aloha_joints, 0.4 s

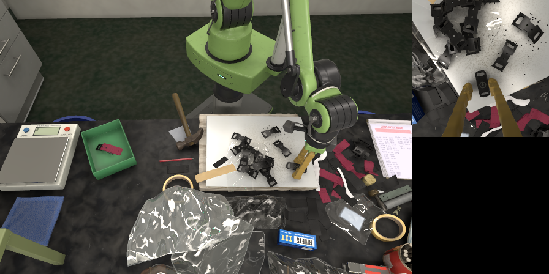R joints -60 26 139 -1 90 124, 351 536 802, 0 0 -100, -89 -45 0, 36. Torso joints 135. Camera 814 579 1510, -41 -38 -83, -68 73 1
[-1.054, 0.449, 2.433, -0.012, 1.563, 2.163, 0.37, 0.135]

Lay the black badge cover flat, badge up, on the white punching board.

[-1.055, 0.410, 2.382, -0.012, 1.563, 2.163, 0.37, 0.135]
